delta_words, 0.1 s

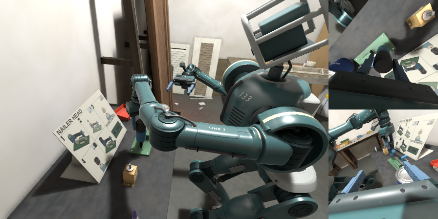R 99 435 903, -40 27 -87, -89 10 44, 110. L -79 499 666, 0 100 1, -88 0 -47, 52. Base. Camera 1271, 3 52 85, 100 -5 0

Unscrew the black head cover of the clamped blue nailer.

L right 0 ccw 1 close 35
